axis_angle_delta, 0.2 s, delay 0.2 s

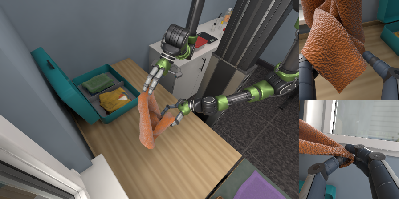R 554 -2 515, 89 36 -28, 20 23 95, 0, tips 0 -6 145, 12 1 146, -12 3 147. L 439 13 234, 87 -24 -43, -31 -95 -10, 51, tips 0 35 146, 12 -33 147, -12 -33 147. Base. Camera 805 310 942, -41 -49 -77, -79 61 3

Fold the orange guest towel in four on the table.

right position: -2.4 -2.6 0.1; rotation: -0.12 -0.99 -0.11 0.1; thumb: 0.0 3.3 -2.3; index: 0.0 -2.6 -1.7; middle: 0.0 -2.7 -1.7
left position: -5.4 4.0 -0.6; rotation: -0.48 0.49 -0.73 9.4; gripper: 6.0; thumb: 0.0 0.4 0.0; index: 0.0 -0.5 0.0; middle: 0.0 -0.5 0.0
base: 0.0 0.0 0.0
